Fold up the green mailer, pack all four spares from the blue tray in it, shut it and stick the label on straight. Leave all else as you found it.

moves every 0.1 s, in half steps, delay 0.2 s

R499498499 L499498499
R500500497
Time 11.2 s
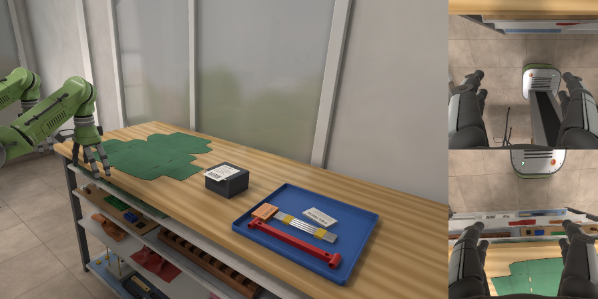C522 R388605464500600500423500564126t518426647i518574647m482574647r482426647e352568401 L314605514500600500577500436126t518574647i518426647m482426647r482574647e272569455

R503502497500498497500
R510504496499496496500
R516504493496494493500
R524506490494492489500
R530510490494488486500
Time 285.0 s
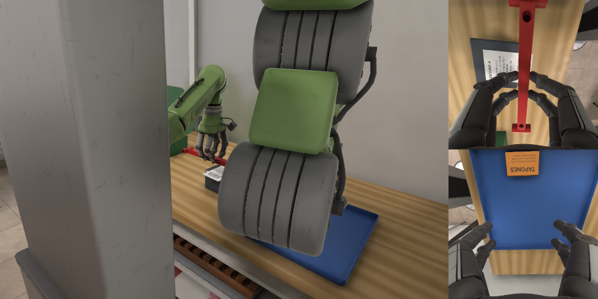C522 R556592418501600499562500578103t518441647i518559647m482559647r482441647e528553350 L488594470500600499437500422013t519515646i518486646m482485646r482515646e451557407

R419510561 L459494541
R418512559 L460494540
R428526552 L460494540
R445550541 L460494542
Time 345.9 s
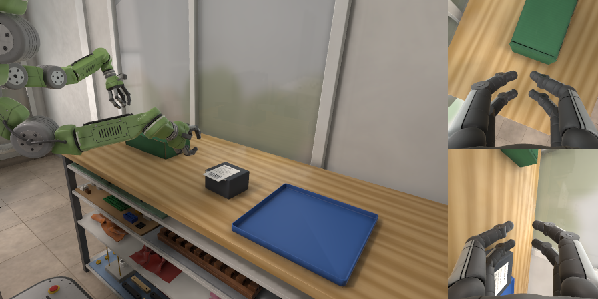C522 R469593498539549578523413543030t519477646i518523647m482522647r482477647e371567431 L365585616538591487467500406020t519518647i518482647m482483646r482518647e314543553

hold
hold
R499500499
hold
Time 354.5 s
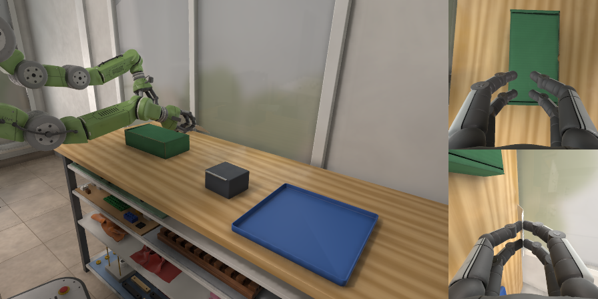C522 R459584538558540571525408531000t519495645i518505646m482505646r482495646e374562433 L405585598533591476441500420020t519518647i518482647m482483646r482518647e340542551

R416504566499496501500 L500498497
R411506561
R408504558500498503500
R405506552499496504500
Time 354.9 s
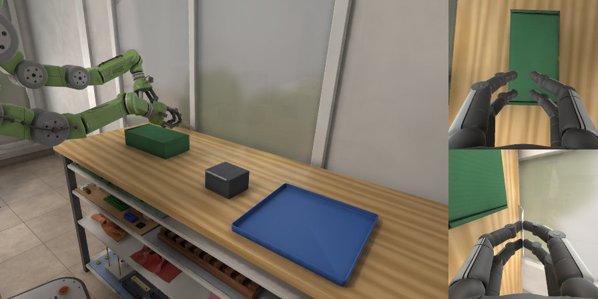C522 R441585553557541571525409533000t519495645i518505646m482505646r482495646e371562439 L405585598533591476441500420020t519518647i518482647m482483646r482518647e340542551

R402506546
R401508542499498501500
R398508539499498501500 L500498494
R405506535499496501500
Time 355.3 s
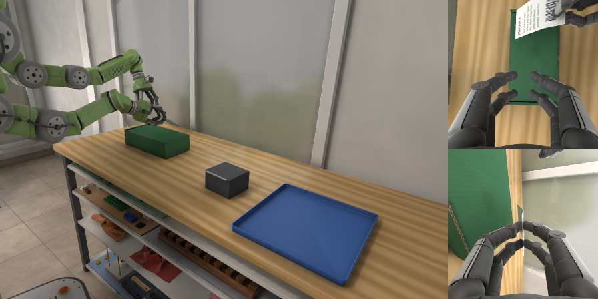C522 R424587563555543572526410534000t519495645i518505646m482505646r482495646e368563443 L405585598533591476441500420020t519518647i518482647m482483646r482518647e340542551

R441504520
R479500504
hold
hold
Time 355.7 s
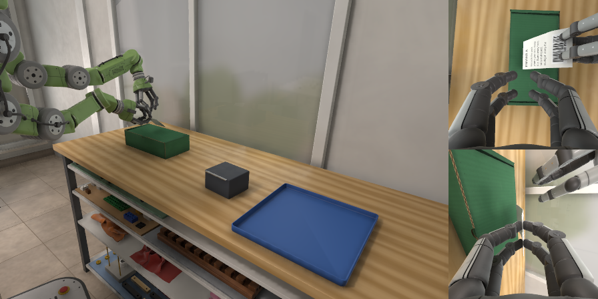C522 R408588570554544572526410535000t519495645i518505646m482505646r482495646e364563448 L405585598533591476441500420020t519518647i518482647m482483646r482518647e340542551

hold
hold
hold
R500498497 L499496496
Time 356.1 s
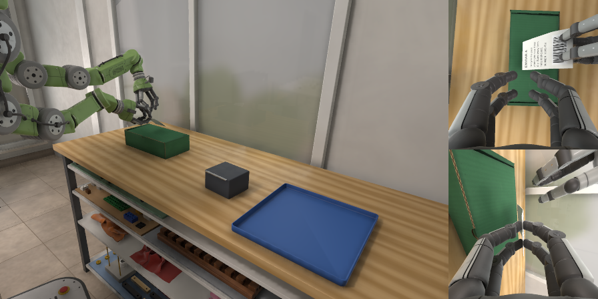C522 R408588570554544572526410535000t519495645i518505646m482505646r482495646e364563448 L405585598533591476441500420020t519518647i518482647m482483646r482518647e340542551

hold
hold
hold
R508508506 L517508494501502501500t500494500i500505500m500504500r500495500
R517518517500502500500 L534518492
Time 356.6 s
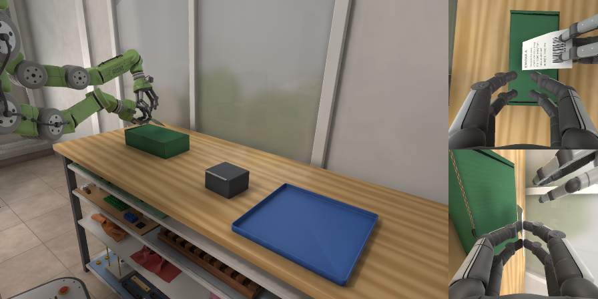C522 R408588570554544572526410535000t519495645i518505646m482505646r482495646e364563448 L405585598533591476441500420020t519518647i518482647m482483646r482518647e340542551

R523526520 L542524492501500501500t500494500i500505500m500505500r500495500
R520524517 L541524490503500503500t500496500i500505500m500505500r500495500
R508522506 L537522483t500499500i500501500m500501500r500499500
R499518496499500501500 L533518473501500501500t500494497i500508497m500507497r500492497
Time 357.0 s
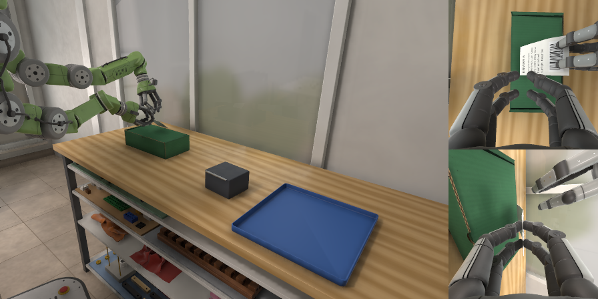C522 R412592573554544572526410535000t519495645i518505646m482505646r482495646e366563452 L412589597531592476440500420009t519512647i518487647m482487646r482513647e345541551

R494516489 L528518469t500499500i500502500m500502500r500498500
R492516489499500501500 L528518469t500497499i500504499m500504499r500496499
R493518490497500503500 L527524470501500501500t500495498i500508497m500507497r500492497
R496518493496500504500 L526528472t500501501i500499501m500499501r500501501
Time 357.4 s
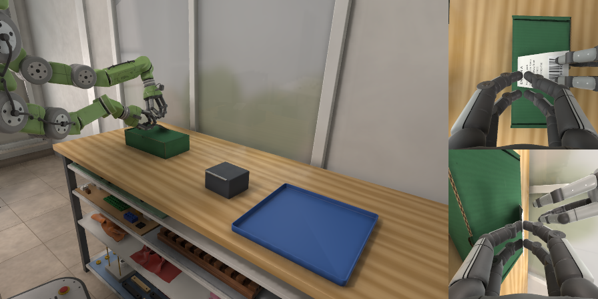C522 R412596573554545571527411536000t519495645i518505646m482505646r482495646e366564452 L418593593530592477440499420000t519508645i518492645m482491645r482508645e348541549

R497520492494500503500t500518490i500471481r500531479 L523532475
R497518492494500503500 L517534477
R496510493496500504500 L510528484
L501524493i500499500
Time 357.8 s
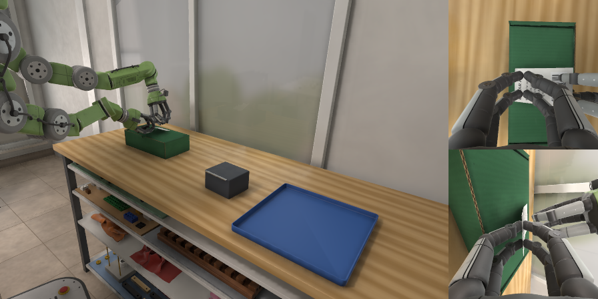C522 R411600572553548570529412538000t519495645i518505646m482505646r482495646e366564452 L424599587529593477440499420000t519508647i518492646m482491646r482508646e351543547

L499520496
L497520497
hold
L496520496
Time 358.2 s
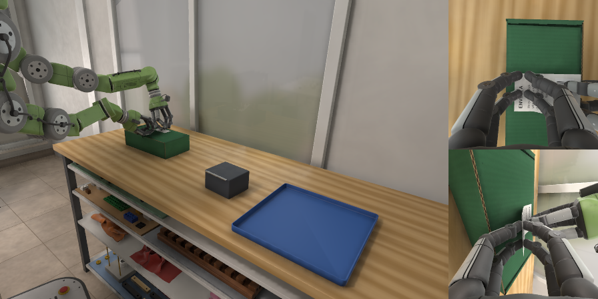C522 R411602571552550569531414540000t519495645i518505646m482505646r482495646e366564452 L425604586530593477440500420002t519509647i518491647m482491646r482509646e352544546

L496520496500500500500m500498501
hold
Lm500497502
Rt500500498i500491495m500489494r500509496
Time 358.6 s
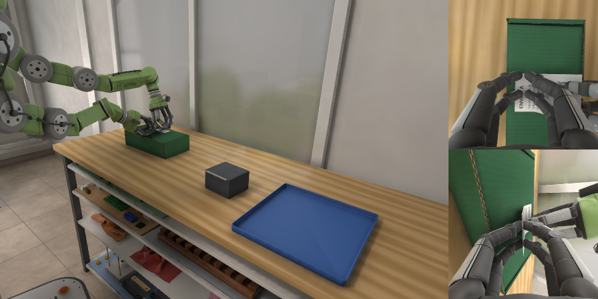C522 R411602571552550569531414540000t519495645i518505646m482505646r482495646e366564452 L426604586530593478440501420003t519509647i518491647m482492646r482510646e352544546

Rt500492498i500505499m500505499r500501500
Rr500501500 Lm500496503
R499498499t500493497m500506499
Rt501492498i500509502m500507500 Lm500495503r500498502
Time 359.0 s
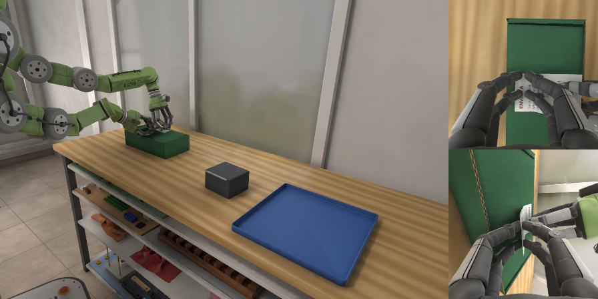C522 R411602571552550569531414540000t518491645i518504645m482506646r482494647e366564452 L426604586530593478440501420003t519509647i518491647m482492646r482510646e352544546

Rt501490499i500510502m500510502
Rt501486501i500510502m500509502 Lm500494503
Lr500498501
Rt500499504i500503501m500502501 Lm500494502
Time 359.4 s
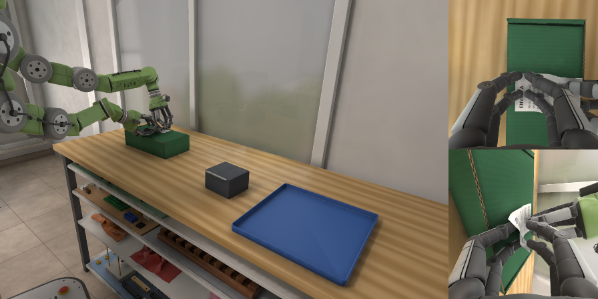C522 R411602571553550569531413540019t519481643i518516646m482516646r482492648e366564453 L426604586530593478440501420003t519509647i518491647m482492646r482510647e352544546

Rt500505504 Lm500493502
Rt500505503
Rt500501500
hold
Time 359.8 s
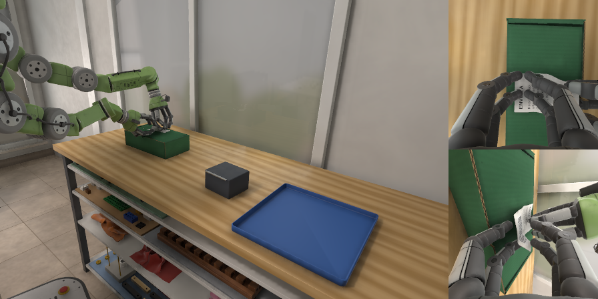C522 R411602571552550569531413540025t519479647i518520648m482520648r482493648e366564452 L425604586530593478440501420003t519509647i518491647m482491646r482509647e352544546

hold
R494498494 Lm500493503
R490498487
R486498483 Lr500500501
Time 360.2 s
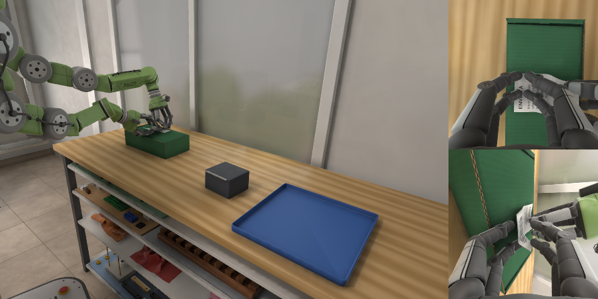C522 R411602571552550569530414540026t519478647i518520648m482520648r482493648e366564452 L425604586530593478440501420003t519509647i518491647m482491646r482509647e352544546

R484498479
R482496476
R483498475 Lr500497500
R489496480 Lr500496500
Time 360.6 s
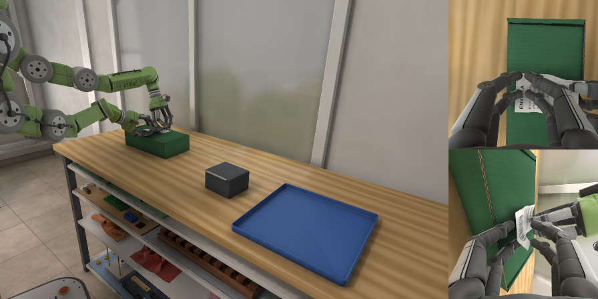C522 R409602570552550569530413540026t519478647i518520648m482520648r482490650e365565450 L426604586530593478440500420003t519509647i518491647m482491646r482512647e352544546

Lm500494502r500496500
hold
hold
Lr500502501
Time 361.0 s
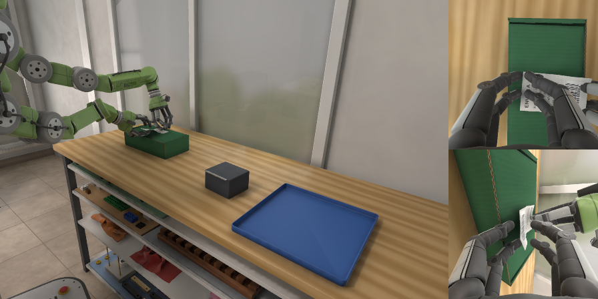C522 R407602566552550569530413540026t519478646i518520648m482520648r482493648e364565447 L426604586530593479440501420003t519509647i518491647m482491646r482507646e352544546

Lr500504502
R500502500
Lr500505502
Lm500493504r500506503
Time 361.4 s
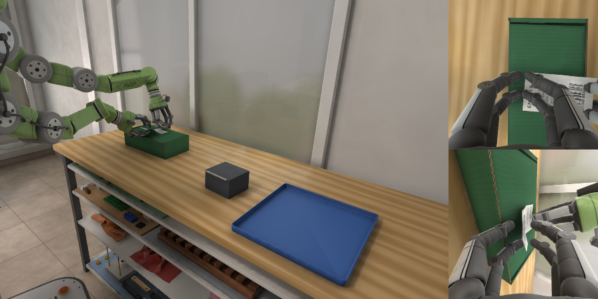C522 R407601566552550569530414540026t519478646i518520648m482520648r482495647e364565447 L426604586530593479440501420003t519509647i518491647m482491646r482505645e352544546

Lr500507503
Lr500508503
Lr500509503
Lm500492504r500509503
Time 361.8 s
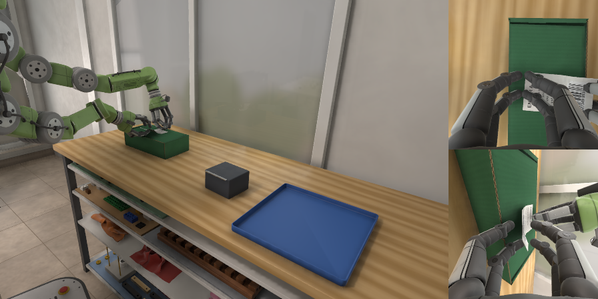C522 R407602566552550569530414540026t519478646i518520648m482520648r482495647e364565447 L426604586530593479440502420003t519509647i518491647m482491646r482506645e352544546

Lr500510503
hold
R500500497 Lm500491505r500510504
R496500493 Lm500490505r500510504
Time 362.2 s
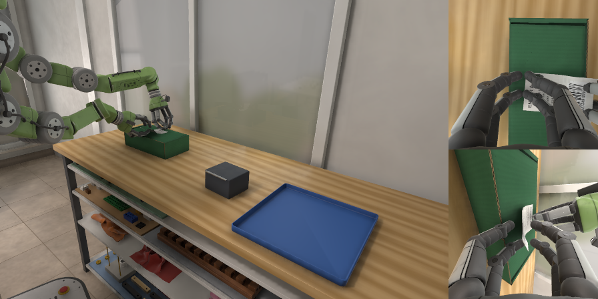C522 R407602566552550569531414540026t519478646i518520648m482520648r482495647e364565447 L426604587530593479440502420003t519509647i518491647m482492646r482507645e352544546

R492500489 Lr500510504
R492500486 Lr500510504
R493498487 Lm500489504r500510504
Lm500489504
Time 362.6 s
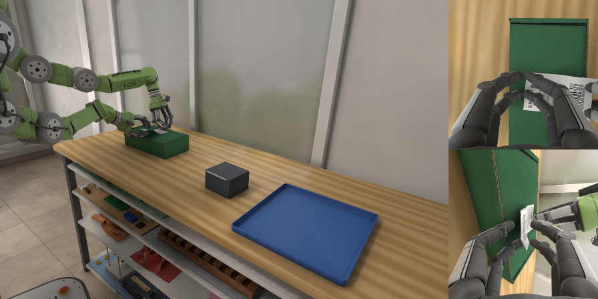C522 R406602565552550569531414540026t519478646i518520648m482520648r482494648e364566446 L426604587530593479440502420003t519509647i518491647m482492646r482508646e352544546

hold
Lm500489504
hold
L496512493
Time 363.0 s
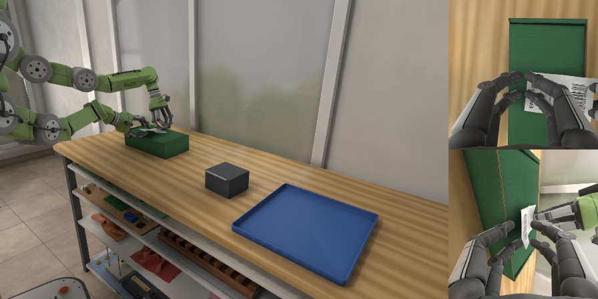C522 R405602564552550569530414540026t519478646i518520648m482520648r482493648e363566444 L426604586530593479440501420003t519509647i518491647m482491647r482511646e352544546

L496494493m500488503r500507504
R501496501 L497486494
R506494506 L500484497r500504502
R508492509 L500486500m500505498r500495498
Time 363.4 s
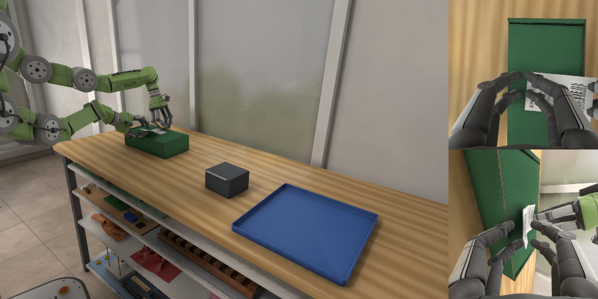C522 R405602564552550569531414540026t519478646i518520648m482520648r482495647e363566444 L425603586530593478440500420003t519509647i518491647m482484649r482515649e351544546

R508492509 L500488500m500509497r500493497
R506494506 L500492500m500509497
L500494497
Lr500498499
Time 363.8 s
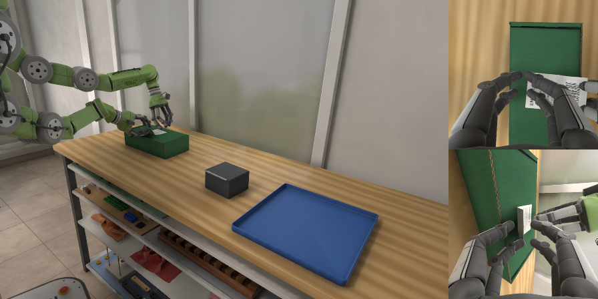C522 R407601566552550569531414540026t519478646i518520648m482520648r482495647e364565446 L426601586530593478440500420003t519509647i518491647m482485648r482513648e352543546

hold
hold
hold
hold
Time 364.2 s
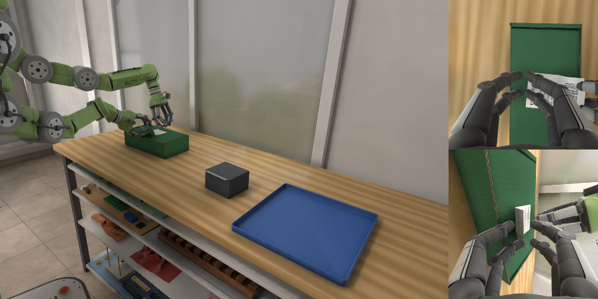C522 R407601567552550569531414540026t519478646i518520648m482520648r482495647e364565447 L426601587530593478440500420003t519509647i518491647m482490647r482510647e352543546

R499498496
hold
hold
hold
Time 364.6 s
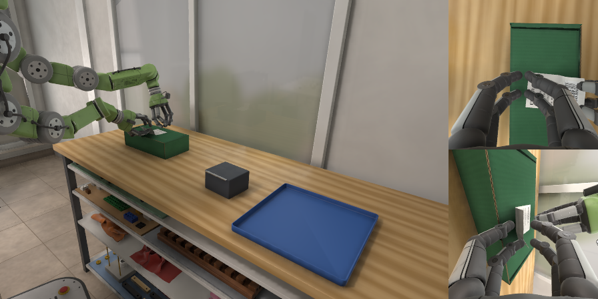C522 R407601567552550569531414540026t519478646i518520648m482520648r482495647e364565447 L426601587530593478440500420003t519509647i518491647m482490647r482510647e352543546

Rt500505500i500492499m500492499 L476496507
R499496499 L452494517
R499496499499500501500t500505500i500493499m500492499 L439496521
R499496499t500505500i500494499m500494499 L442498518
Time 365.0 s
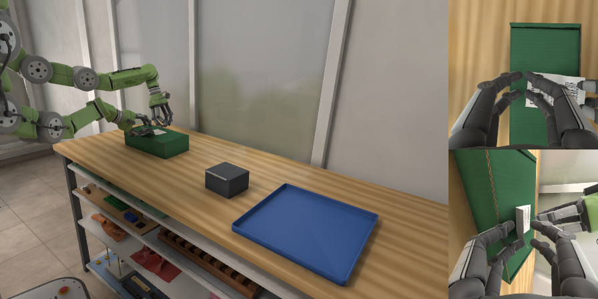C522 R407601566552550569531414540020t519481647i518517647m482516647r482495647e364565447 L423601588530593478440500420003t519509647i518491647m482490647r482510647e349545547

R500496497499500501500t500505500i500495500m500494500 L441500514e470526504
R500498497499500501500t500505500i500495500m500499500 L439502510
R500498497497500503500t500505500i500495500 L439506504
Rt500505500i500495500m500501499 L445508501
